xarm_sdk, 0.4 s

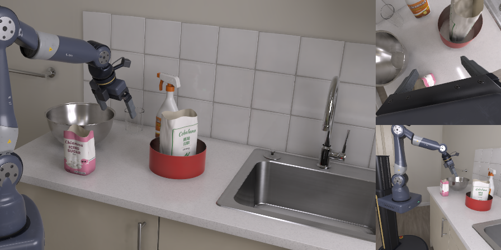R 454 213 227, 39 26 -88, 55 -83 0, 110. Camera -10 -1306 762, 40 85 -34, 91 -41 6
arm.set_servo_cartesian([454.4, 213.4, 227.4, 179.9, -27.9, 33.6])
arm.set_gripper_position(850)

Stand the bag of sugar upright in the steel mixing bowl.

arm.set_servo_cartesian([358.5, 229.9, 203.5, 179.8, -27.6, 41.6])
